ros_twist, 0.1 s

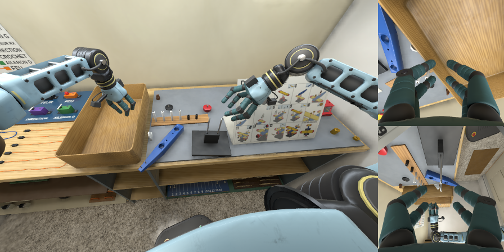R 400 -288 245, 23 61 -76, -93 36 1, 49, tips 19 -33 131, 19 32 131, -19 32 131, -19 -33 131. L 616 78 175, 9 -9 -99, 71 70 0, 19, tips 19 18 131, 19 -18 131, -19 -18 131, -19 18 131. Base. Head -21 50. Camera 125 -29 573, 59 -22 -77, -35 -94 0

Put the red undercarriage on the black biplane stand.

right_twist: {linear: {x: -0.003, y: 0.014, z: 0.005}, angular: {x: 0.00, y: 0.00, z: 0.00}}
right_gripper: {position: 0.050}
right_thumb: {thumb_x: 0.000, thumb_y: 0.000, thumb_z: 0.000}
right_index: {index_x: 0.000, index_y: 0.000, index_z: 0.000}
right_middle: {middle_x: 0.000, middle_y: 0.000, middle_z: 0.000}
right_ring: {ring_x: 0.000, ring_y: 0.000, ring_z: 0.000}
left_twist: {linear: {x: -0.004, y: 0.011, z: 0.002}, angular: {x: 0.00, y: 0.00, z: 0.00}}
left_gripper: {position: 0.019}
left_thumb: {thumb_x: 0.000, thumb_y: 0.000, thumb_z: 0.000}
left_index: {index_x: 0.000, index_y: 0.000, index_z: 0.000}
left_middle: {middle_x: 0.000, middle_y: 0.000, middle_z: 0.000}
left_ring: {ring_x: 0.000, ring_y: 0.000, ring_z: 0.000}
cmd_vel: {linear: {x: 0.014, y: -0.038}, angular: {z: -0.05}}
head: {pan: 0.00, tilt: 0.00}
